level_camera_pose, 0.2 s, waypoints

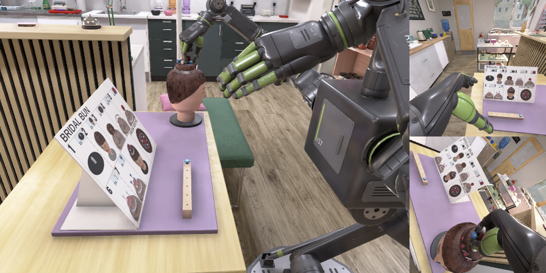R -47 259 1108, -8 99 11, -81 0 -59, 8, tips 16 31 124, 16 63 125, 7 45 63, -10 43 56, -22 41 51. L 90 146 489, -33 80 51, 90 10 42, 96, tips 15 12 123, 21 -106 124, 4 -106 125, -13 -107 122, -28 -104 102. Base. Camera 1285, 2 47 88, 100 -3 0
R488565527492599511419500441008t500500500i500500500m500500500r500500500l500500500 L522536372467580551590510542096t500500500i500500500m500500500r500500500l500500500 B500500500

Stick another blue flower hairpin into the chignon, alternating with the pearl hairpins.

R488562527492599511419500441009i500501500m500500502r500499502l501500501 L522536372467579551590510542096
